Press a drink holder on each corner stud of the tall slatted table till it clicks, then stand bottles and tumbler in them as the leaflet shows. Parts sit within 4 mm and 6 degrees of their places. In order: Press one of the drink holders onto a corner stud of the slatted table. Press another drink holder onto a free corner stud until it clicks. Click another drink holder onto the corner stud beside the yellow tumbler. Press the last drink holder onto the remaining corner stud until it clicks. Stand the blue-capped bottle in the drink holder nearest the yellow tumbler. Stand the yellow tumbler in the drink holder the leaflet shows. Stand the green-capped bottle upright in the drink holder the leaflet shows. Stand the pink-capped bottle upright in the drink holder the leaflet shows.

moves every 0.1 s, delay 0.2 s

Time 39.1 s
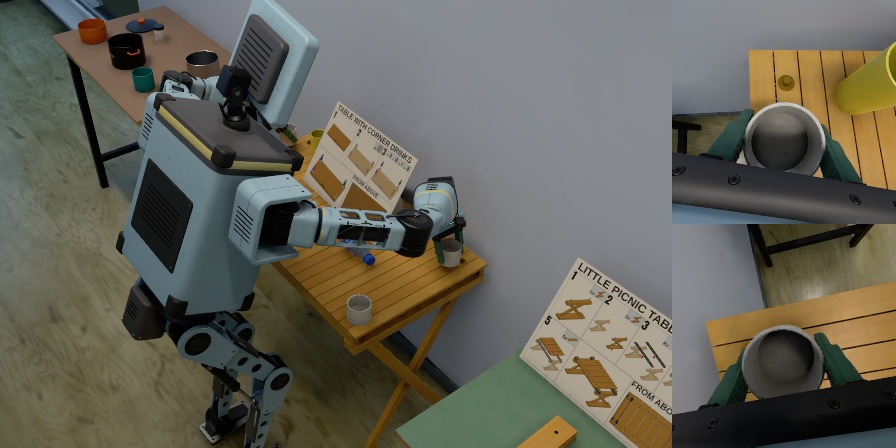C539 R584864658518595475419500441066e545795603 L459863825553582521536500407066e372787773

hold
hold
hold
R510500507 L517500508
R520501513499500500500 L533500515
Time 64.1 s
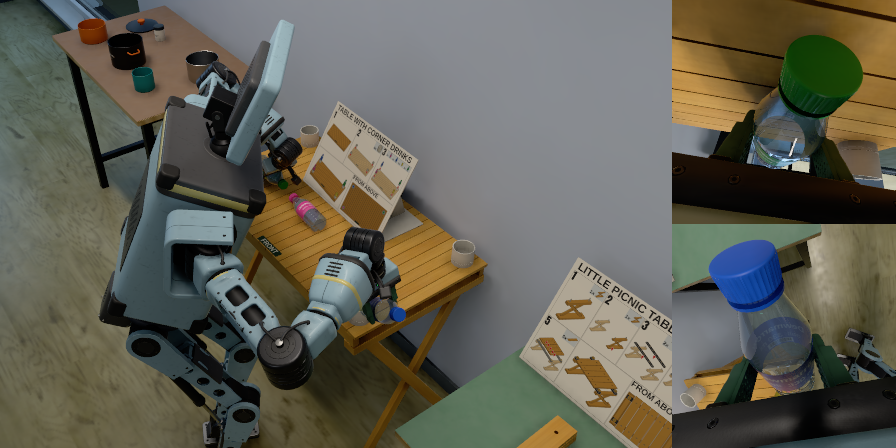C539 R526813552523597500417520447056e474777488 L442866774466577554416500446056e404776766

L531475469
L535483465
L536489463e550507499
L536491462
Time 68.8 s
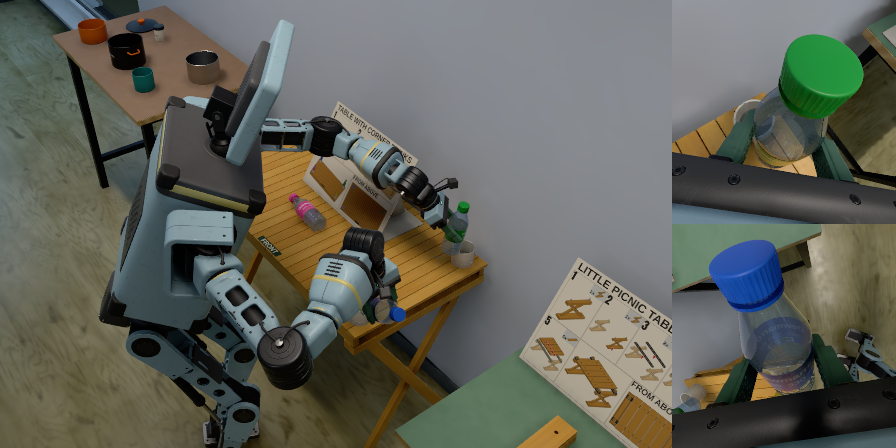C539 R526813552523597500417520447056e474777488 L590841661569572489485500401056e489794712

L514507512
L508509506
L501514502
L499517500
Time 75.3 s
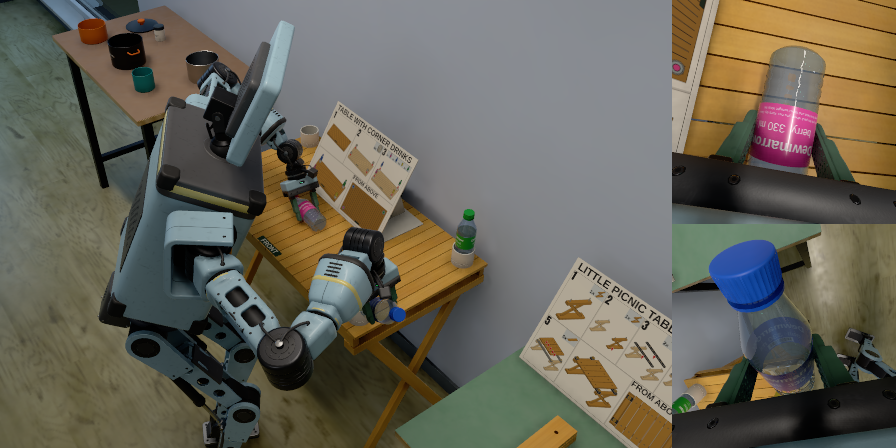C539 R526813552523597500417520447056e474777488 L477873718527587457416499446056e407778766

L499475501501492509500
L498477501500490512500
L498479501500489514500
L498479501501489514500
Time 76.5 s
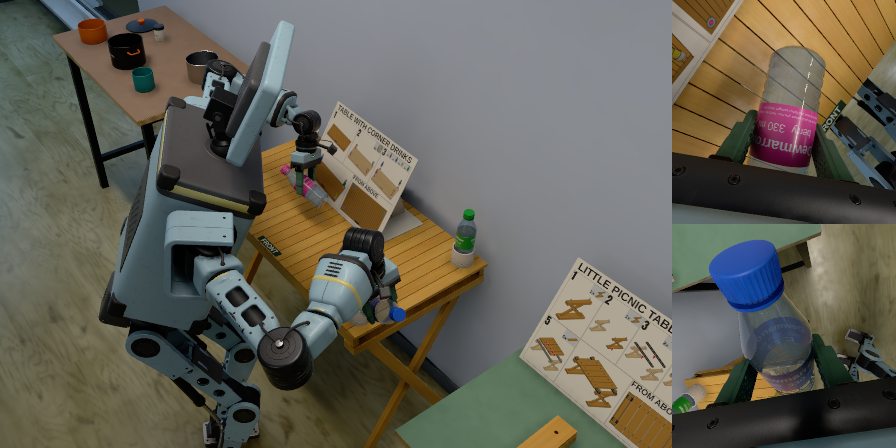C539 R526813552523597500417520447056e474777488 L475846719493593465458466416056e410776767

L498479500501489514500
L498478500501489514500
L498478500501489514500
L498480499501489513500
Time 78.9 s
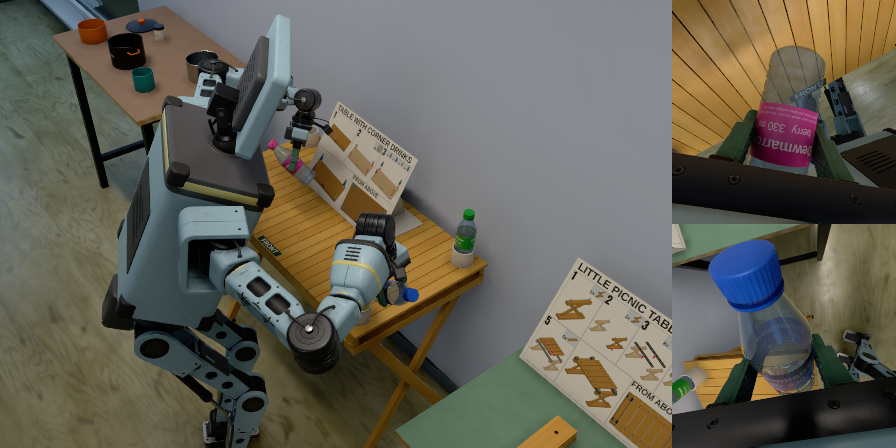C539 R537813575523597504426520435056e492777502 L459832731478588458509459409056e399776770

B506511563
B507511568
B508512572
B508512576
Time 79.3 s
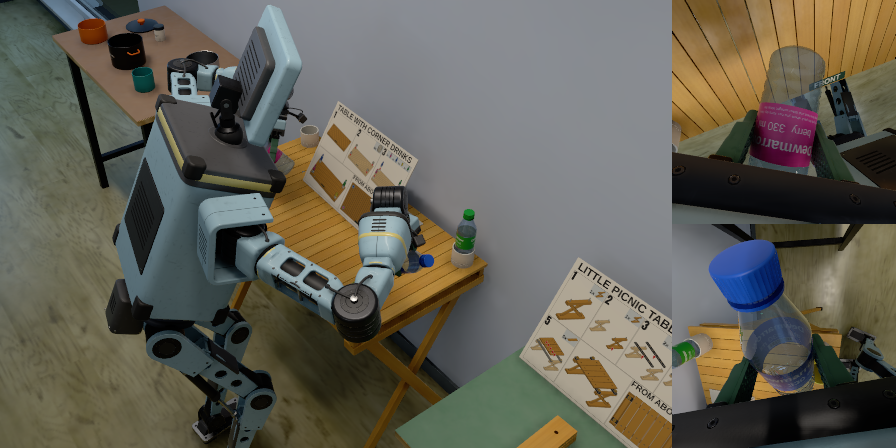C539 R544813602522597507438520424056e515777525 L441832743486588455524459412056e372776771

B508513579
B508514582
B508514583
B508514583
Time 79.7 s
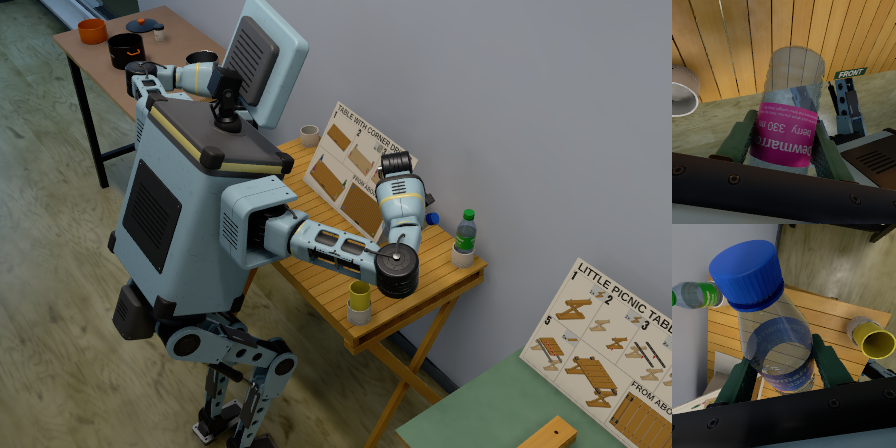C539 R547813641519597512458519411056e537777560 L413832754497588453545459420056e340776765

B508514583
B509514582
B509513581
B508513578
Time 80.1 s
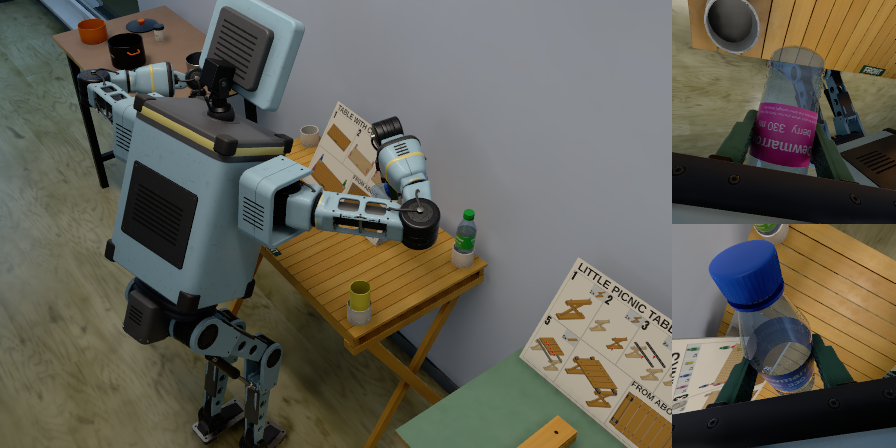C539 R538813687515597517484519403056e550777601 L378832758510588454565459436056e308776750

B507512575
B507512571
B507511567
B506510562
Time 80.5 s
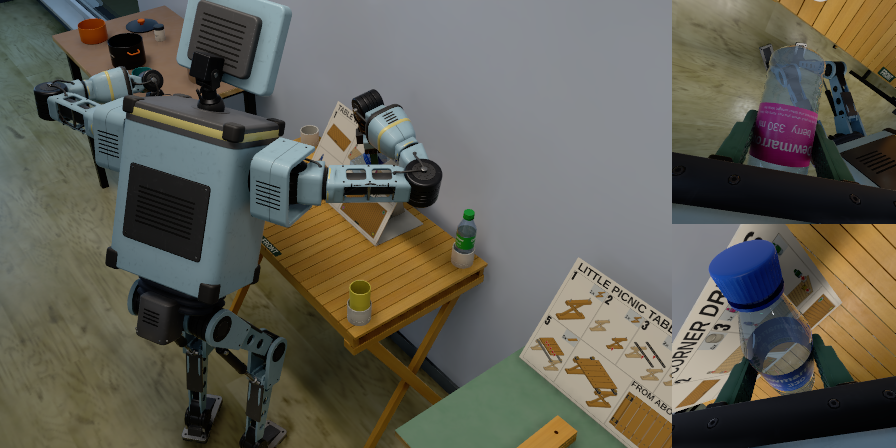C539 R524813717512597520504519402056e553777640 L353832755519588457576459450056e283776731

B506509556
B506508550
B505507543
B504506536
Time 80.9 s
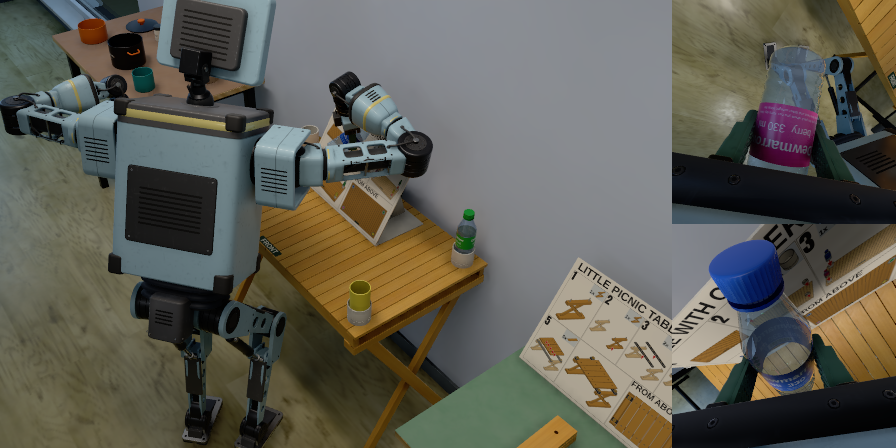C539 R505813742508597522522519404056e549777670 L331832747527588461584459465056e268776712

B503505528
B502503521
B501502513
hold
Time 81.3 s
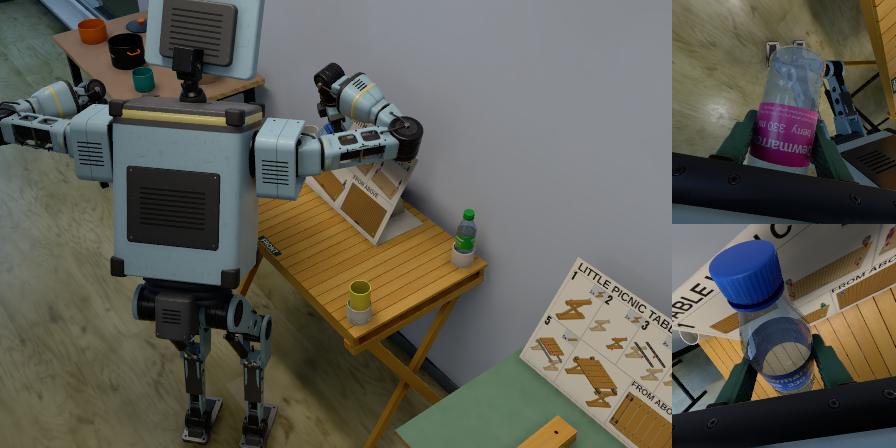C539 R496813752506597522530519407056e545777685 L322832743530588463587459472056e261776702

hold
hold
hold
hold
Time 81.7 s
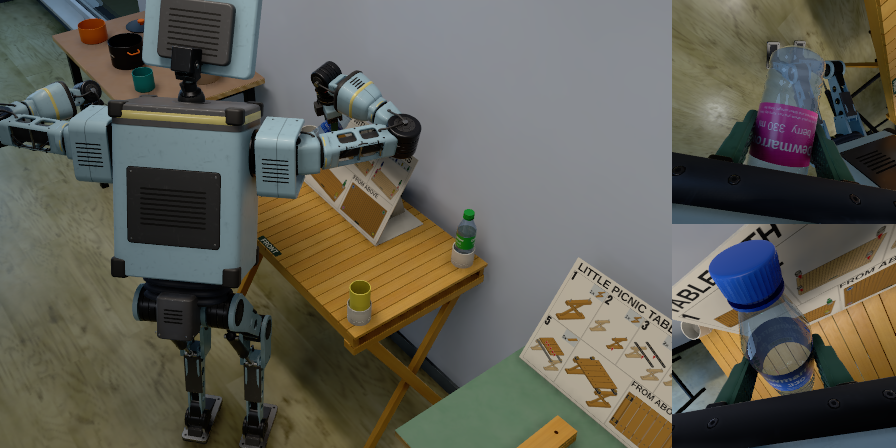C539 R496813752506597522530520407056e544777686 L322832743530588463587459472056e261776701

R494499510501497496500 L511496509495495502500
R488499522503494493500 L523493519489491504500
R484499531504492490500 L530491525486489505500
R483498534504492489500 L531491526486488505500
R482497534504491489500 L532491523486488504500
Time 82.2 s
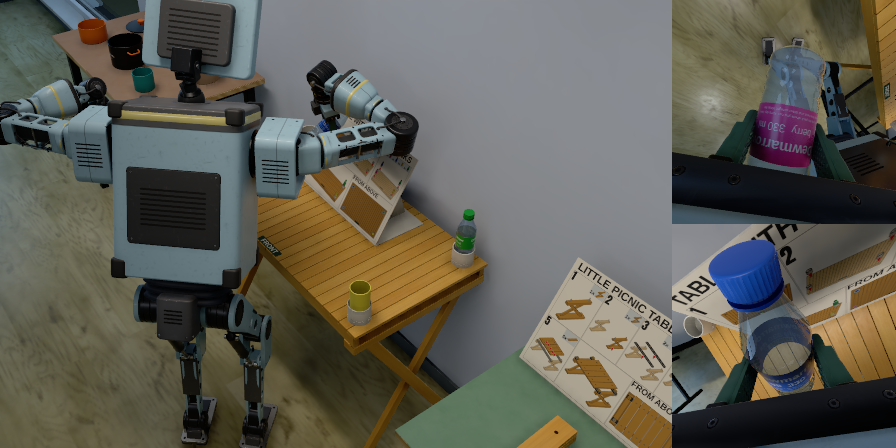C539 R492813760513596526539519410056e540778696 L330829749530584455591461488056e266779714

R482498534504491488500 L533492521486488504500
R481500534504491488500 L535493521486488505500
R481502534505491489500 L536495520486488505500
R483507532505491489500 L537496517486488505500e528502529
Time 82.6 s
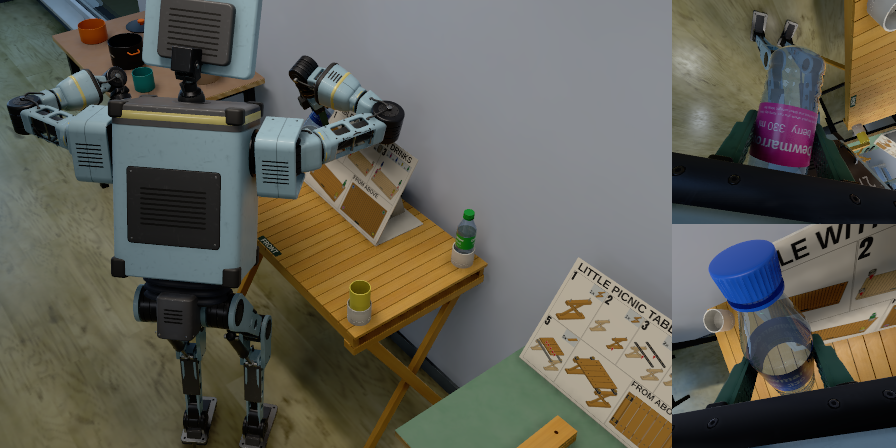C539 R485813773524592532551516416056e530778711 L342826758534576445593466510056e277782730

R484513530504491488500 L538498514486488505500
R485519527504490488500 L538503511486488504500
R487524524504490489500 L537511506486488504500
R489528521504491489500 L533519499486487505500
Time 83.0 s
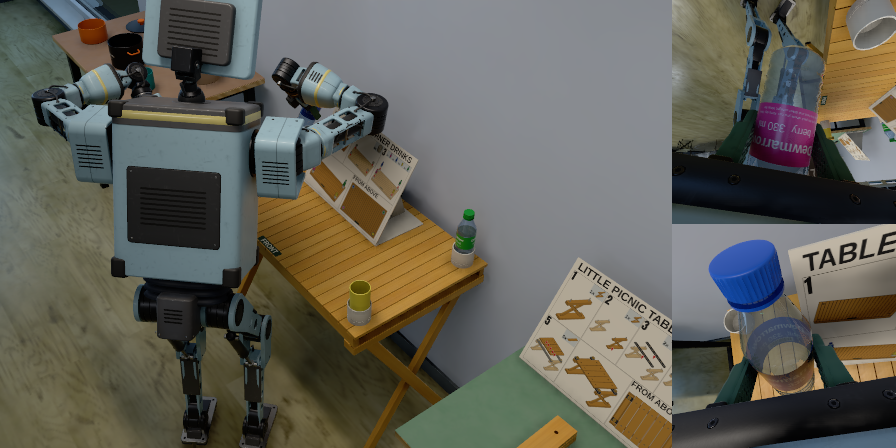C539 R478817787535584541564510424056e520780722 L359825765539566436592478533056e290784742

R490528518504491489500 L528525493486487505500
R492525514504492491500 L520527489487489504500
R494521510503494493500 L513526488489490503500
R497512505502496496500 L507515492494494502500
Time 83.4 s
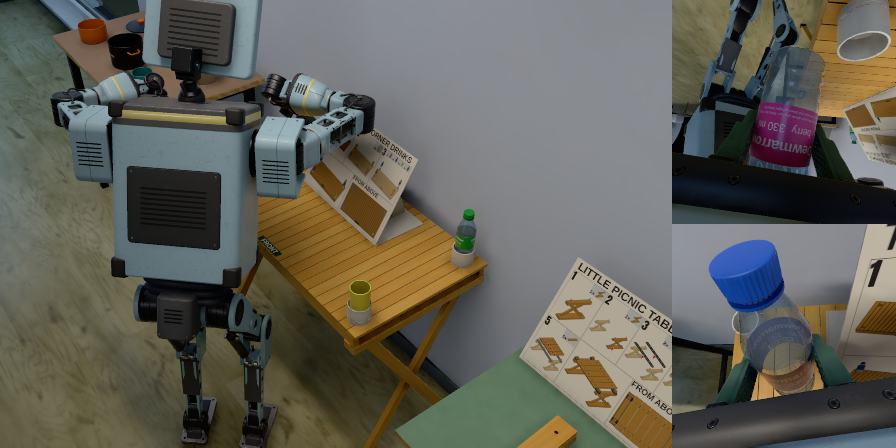C539 R474829796542575551575502434056e513785726 L372835764547554431585493553056e297791746

L502504497498498501500
L500499500
R500500499
hold
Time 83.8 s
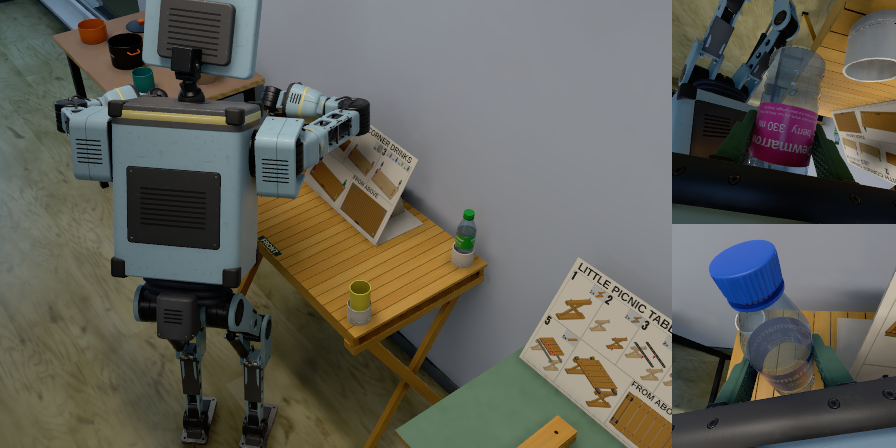C539 R473834798543572554578500438056e512786727 L375840762551550430581500559056e297794745

hold
R502500519503500497500 L511499505
R505501539507500495500 L523499510
R505503547508500494500 L528500513501500500500
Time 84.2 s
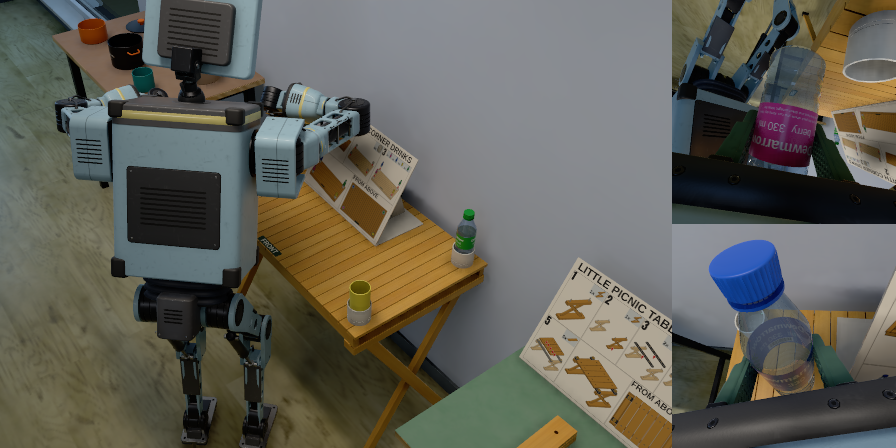C539 R473834801544570555578500437056e511786728 L376840763551550430581500559056e298794746

R505504545508500494500 L526501513
R503504540508500494500 L524500511501500500500
R503505536508500494500e474501512 L522500510501500501500
R502508531508499494500e475498511 L520501509
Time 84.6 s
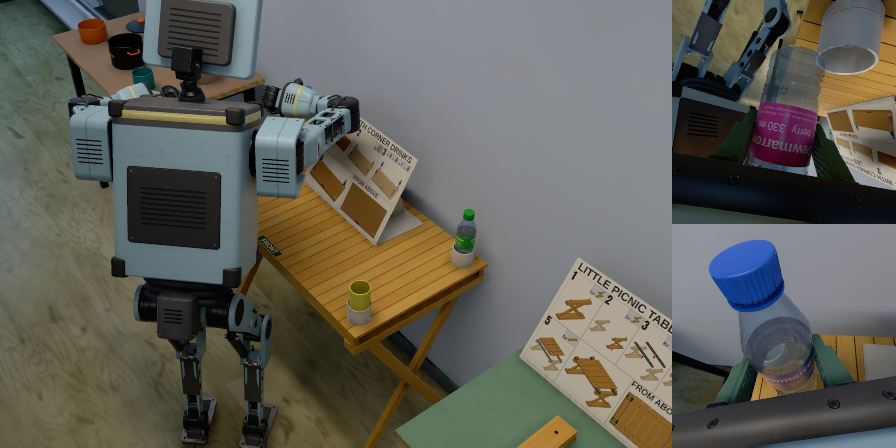C539 R475836821551560562578500437056e500788733 L388841768551551430581500559056e309796751

R502508527508499494500e475498510 L517503508
R501510520505500496500e478499507 L513504506
R501512513e482499506 L509505504
R500513506e488500503 L505509502
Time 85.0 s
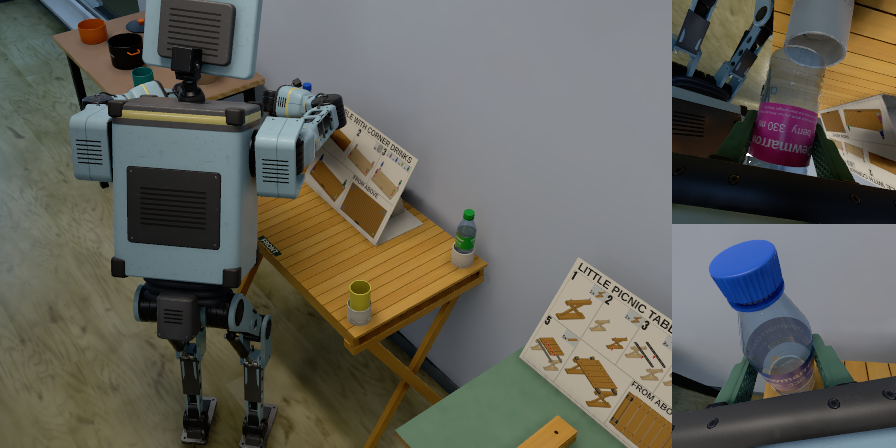C539 R477840832555550567578500437056e490788737 L395842771550551431581500559056e318797754

R500514502e492503501 L502513500
R500517499e493507500 L500517499
R500520499e492508500 L500520499
R499520500e490506500 L500520500501500500500
